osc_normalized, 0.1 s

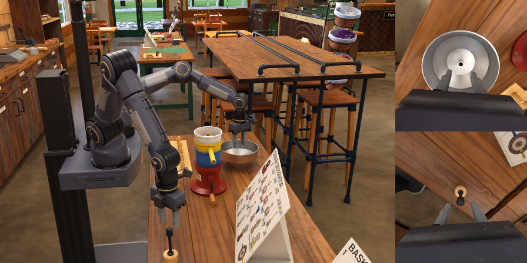R 279 -525 896, 0 0 -100, 69 -73 0, 48. L 652 148 857, 0 0 -100, -83 -55 0, 46. Base. Camera 272 -1530 1602, 9 93 -37, 99 -11 -2

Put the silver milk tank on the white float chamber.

[0.000, 0.000, 0.000, 0.000, 0.000, 0.000, 0.12, -0.005, 0.001, -0.080, 0.000, 0.000, 0.000, 0.17, 0.000, 0.000, 0.000]
